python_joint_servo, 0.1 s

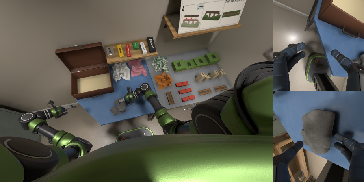R joints -10 -5 83 75 -81 80, 391 21 62, -5 55 -84, 6 -83 -55, 73, tips 0 -45 146, 12 45 147, -12 45 147. L joints 52 3 89 58 -114 59, 421 419 122, 34 -24 -91, 17 -94 31, 60, tips 0 39 145, 12 -38 147, -12 -38 146. Torso joints 756. Base. Camera 91 -13 939, 40 -10 -91, -24 -97 0
right.servo_j([-0.183, -0.090, 1.443, 1.305, -1.409, 1.396])
right.gripper.move(0.073)
right.move_thumb(0.000, -0.045, 0.146)
right.move_index(0.012, 0.045, 0.147)
right.move_middle(-0.012, 0.045, 0.147)
left.servo_j([0.899, 0.061, 1.556, 1.015, -1.989, 1.038])
left.gripper.move(0.060)
left.move_thumb(0.000, 0.039, 0.145)
left.move_index(0.012, -0.038, 0.147)
left.move_middle(-0.012, -0.038, 0.146)
torso.move(0.756)
base.move(0.000, 0.000, 0.000)

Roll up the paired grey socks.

right.servo_j([-0.193, -0.076, 1.369, 1.332, -1.381, 1.338])
right.gripper.move(0.070)
right.move_thumb(0.000, -0.045, 0.145)
right.move_index(0.012, 0.043, 0.147)
right.move_middle(-0.012, 0.043, 0.147)
